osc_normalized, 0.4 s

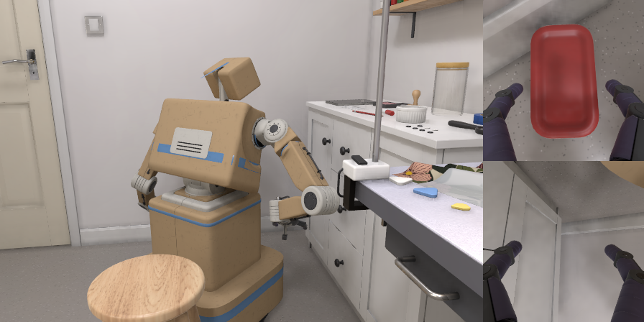R 274 -230 316, 75 27 -60, -34 94 0, 107, tips 0 -62 146, 0 62 147. L 251 512 90, 52 13 -85, 25 -97 0, 107, tips 0 62 146, 0 -61 148. Camera -1031 -978 979, 77 59 -24, 61 -79 -2

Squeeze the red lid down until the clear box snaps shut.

[0.000, 0.000, 0.000, 0.000, 0.000, 0.000, -0.70, 0.000, 0.000, 0.000, 0.000, 0.000, 0.000, 0.034, 0.015, -0.132, 0.000, 0.000, 0.000, -0.73, 0.000, 0.040, -0.009, 0.000, -0.069, -0.017]
